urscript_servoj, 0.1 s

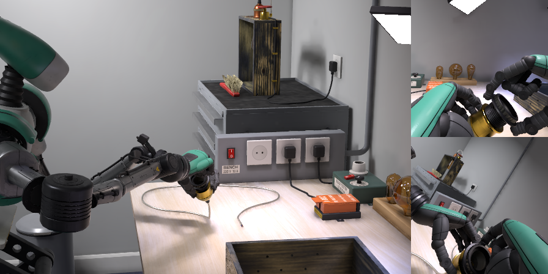R joints 92 62 -85 119 59 -15 32, 559 -38 923, 32 52 -79, 59 55 60, 31, tips 16 14 124, 15 77 126, 7 44 64, -10 42 57, -22 42 52. L joints 27 12 -19 118 32 -48 37, 573 -9 891, 28 -78 -57, -92 -4 -39, 40, tips 15 -19 124, 21 -73 125, 4 -75 125, -12 -68 122, -28 -70 109. Torso joints 153. Camera 309 -1719 1455, 15 96 -24, 99 -16 0
servoj([1.6100, 1.0745, -1.4761, 2.0706, 1.0285, -0.2694, 0.5593]) # right
rq_move(172) # right
set_thumb([0.016, 0.014, 0.124]) # right
set_index([0.015, 0.077, 0.126]) # right
set_middle([0.007, 0.044, 0.064]) # right
set_ring([-0.010, 0.042, 0.057]) # right
set_little([-0.022, 0.042, 0.052]) # right
servoj([0.4713, 0.2095, -0.3373, 2.0578, 0.5543, -0.8411, 0.6456]) # left
rq_move(148) # left
set_thumb([0.015, -0.019, 0.124]) # left
set_index([0.021, -0.073, 0.125]) # left
set_middle([0.004, -0.075, 0.125]) # left
set_ring([-0.012, -0.068, 0.122]) # left
set_little([-0.028, -0.070, 0.109]) # left
set_torso([0.153])

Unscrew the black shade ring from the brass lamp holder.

servoj([1.7734, 1.0737, -1.6542, 2.0415, 1.3368, -0.1727, 0.2328]) # right
rq_move(211) # right
set_thumb([0.016, 0.025, 0.123]) # right
set_index([0.016, 0.067, 0.124]) # right
set_middle([0.007, 0.045, 0.063]) # right
set_ring([-0.010, 0.042, 0.056]) # right
set_little([-0.021, 0.042, 0.051]) # right
servoj([0.4702, 0.2095, -0.3368, 2.0578, 0.5542, -0.8416, 0.6460]) # left
rq_move(189) # left
set_thumb([0.017, -0.039, 0.120]) # left
set_index([0.021, -0.060, 0.122]) # left
set_middle([0.004, -0.069, 0.123]) # left
set_little([-0.028, -0.069, 0.109]) # left
